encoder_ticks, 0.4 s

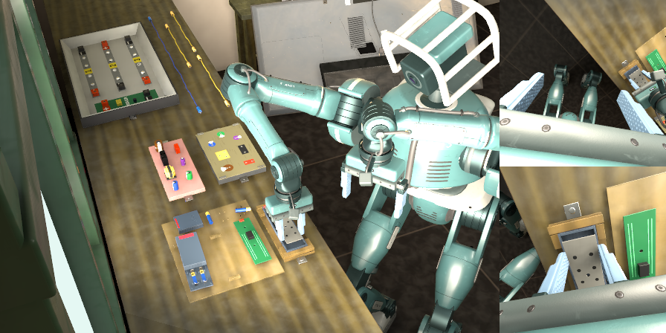R joints 126 55 -126 125 -77 71 7, 376 -215 45, 4 6 -100, 82 -58 0, 45. L joints 140 10 -108 75 138 -97 60, 416 19 302, 0 0 -100, 0 -100 0, 110. Torso joints 255. Base. Camera 1337 416 1241, -60 -47 -64, -57 82 -6
3479,2670,613,3465,1173,2851,2129,45,3636,2167,819,2899,3622,940,2727,110,255,0,0,2048

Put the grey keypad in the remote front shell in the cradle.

3438,2680,635,3474,1142,2852,2144,39,3636,2167,819,2900,3622,940,2727,110,255,0,0,2048
